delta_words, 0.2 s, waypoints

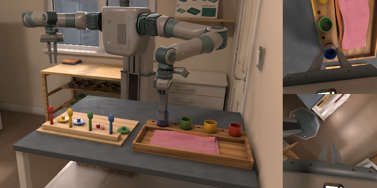R -528 317 1600, 0 100 0, -89 0 -46, 16. L 105 433 1065, 0 100 0, -25 1 -97, 50. Base. Camera 505, 1 30 95, 100 -3 0

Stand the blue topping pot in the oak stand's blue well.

R right 0 tipaway 0 L left 1 down 13 tipaway 0 close 3 B500500500
